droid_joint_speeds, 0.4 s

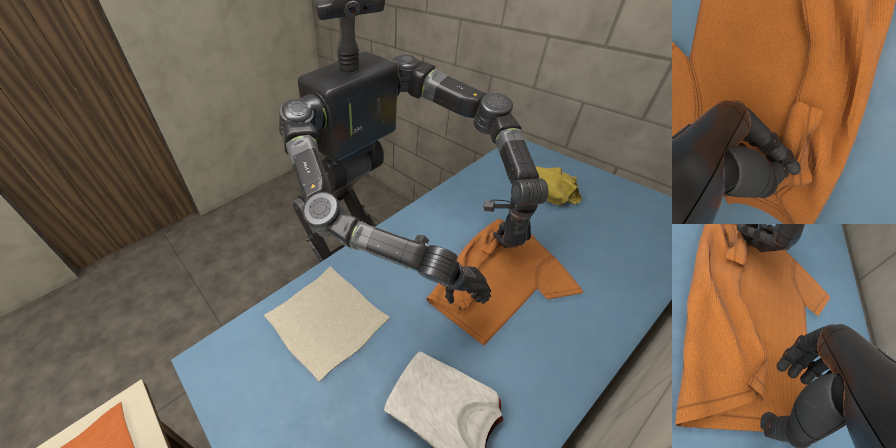R joints 68 24 -64 50 95 -67 -58, 608 -143 878, 0 0 -100, 30 96 0, 47, tips 15 16 124, 21 77 126, 4 78 125, -13 78 122, -27 80 109. L joints 80 15 -97 51 88 -81 7, 526 140 848, -58 35 -74, -64 37 67, 0, tips 11 -50 121, 21 -43 123, 6 -54 128, -12 -47 122, -28 -49 110. Torso joints 323. Base. Camera 901 -694 1712, -61 39 -69, 61 79 -9

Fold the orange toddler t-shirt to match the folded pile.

[-0.07, 0.13, -0.07, 0.37, -0.28, 0.31, 0.75, 0.52, 0.000, 0.000, 0.000, 0.000, 0.000, 0.000, 0.000, 0.000, 0.000, 0.000, 0.000, 0.000, 0.000, 0.000, 0.000, 0.03, 0.07, -0.06, 0.12, 0.04, 0.11, 0.07, 1.00, 0.000, 0.000, 0.000, 0.000, 0.000, 0.000, 0.000, 0.000, 0.000, 0.000, 0.000, 0.000, 0.000, 0.000, 0.000, 0.002, 0.000, 0.000, 0.000]
